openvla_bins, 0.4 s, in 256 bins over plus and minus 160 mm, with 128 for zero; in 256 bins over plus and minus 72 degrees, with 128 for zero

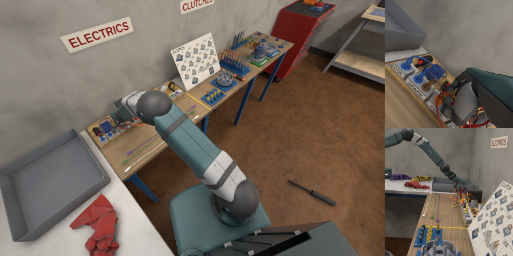R -433 -21 902, -11 51 86, -76 -60 26, 0, tips 17 35 106, 19 55 108, 6 44 68. Base. Camera 1629, 0 -59 -81

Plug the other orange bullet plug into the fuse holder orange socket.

129 134 136 128 128 128 1 128 130 128 129 126 127 128 128 128 128 128 128
